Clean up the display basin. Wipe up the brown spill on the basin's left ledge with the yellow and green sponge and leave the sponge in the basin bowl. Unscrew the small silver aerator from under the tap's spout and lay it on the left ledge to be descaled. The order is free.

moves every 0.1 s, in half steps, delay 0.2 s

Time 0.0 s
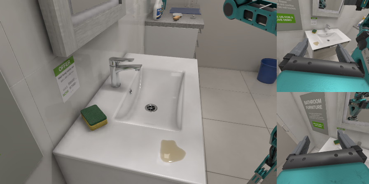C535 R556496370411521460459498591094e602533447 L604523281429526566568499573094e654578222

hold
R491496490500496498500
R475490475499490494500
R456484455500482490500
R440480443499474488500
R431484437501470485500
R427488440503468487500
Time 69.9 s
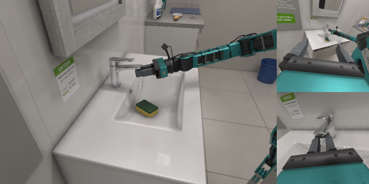C535 R498596423402517494494500600021e623573441 L604523281429526566568499573094e654578222

R500498500502506501500
R500498500502508501500
R500498500500508500500
R500498500500506500500
R498498500500506500500
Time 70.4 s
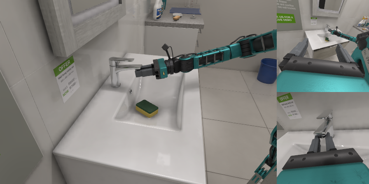C535 R498596424402518499499500600021e623574441 L604523281429526566568499573094e654578222

R498498500500508500500
R498498500500508502500
R498498500500508502500
R500498500500508500500
R498498500500506500500
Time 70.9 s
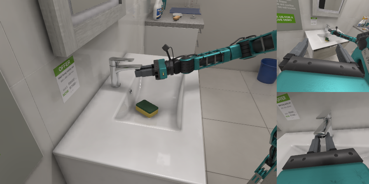C535 R498596424402517504504500600021e623575440 L604523281429526566568499573094e654578222

R498498500500506500500e498514492
R498498500500506500500e498514492
R498498500500508502500e498510492
R498498500500508502500e497508495
R498498500500506500500e497508495
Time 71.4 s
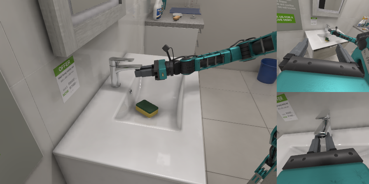C535 R498596424402518509509500600021e622577439 L604523281429526566568499573094e654578222

R498498500500506500500e497508495
R498498500500508500500
R498498500500508500500
R498498500500506500500
R498498500500506500500
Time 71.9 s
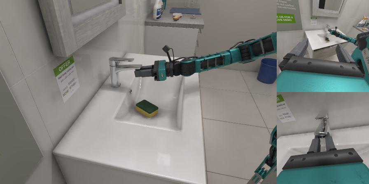C535 R498596424403518515515500599021e622579437 L604523281429526566568499573094e654578222

R498498500500506502500
R498498500500506502500
R500498500500506500500
R500498500500508500500
R500498500500508500500
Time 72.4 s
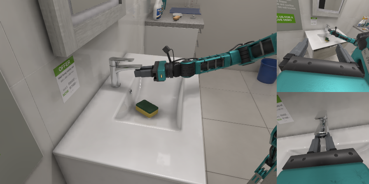C535 R498596424403517520520500598022e621581436 L604523281429526566568499573094e654578222

R500498500500506500500
R500498500502506500500
R500498500502508500500
R500498500500508500500
R500498500500506502500
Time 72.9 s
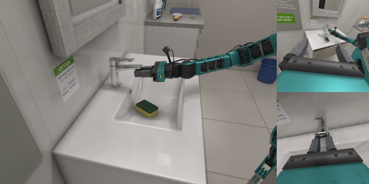C535 R498596424405518525525500597022e620582435 L604523281429526566568499573094e654578222

R500498500500506502500
R500498500500508500500
R500498500500508500500
R500498500500508500500
R500498500500508500500
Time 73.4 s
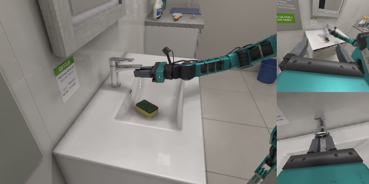C535 R498596424406518530530500595022e619584434 L604523281429526566568499573094e654578222

R500498500500508500500
hold
R500498500500506502500
R500498500500508502500
R500498500500508500500
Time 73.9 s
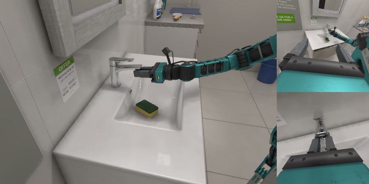C535 R498596425408518534535500594022e618585432 L604523281429526566568499573094e654578222

R500498500500508500500
R500498500500508500500
R500498500500508500500
R500498500500508500500
R502498500502508500500
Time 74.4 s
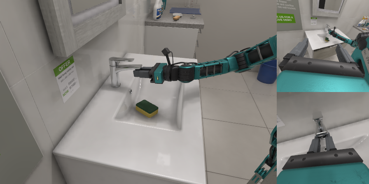C535 R498596425410518539540500592022e616587431 L604523281429526566568499573094e654578222

R502498500502508500500
hold
hold
R500498500500504500500
R500498500500506500500
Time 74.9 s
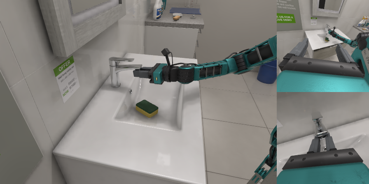C535 R498596425412518543544500590022e615588429 L604523281429526566568499573094e654578222

R500498500500508502500
R500498500500508502500
R502498500500508500500
R502500500500508500500
R502500500500508500500
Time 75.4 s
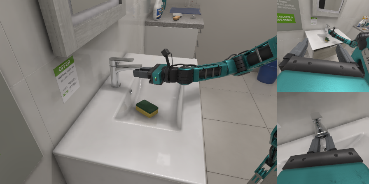C535 R498596425413517547547500588022e614589428 L604523281429526566568499573094e654578222

R502500500500508500500
R502500500500510500500
R502500500500510500500
R502500500500508500500
R502500500500508500500
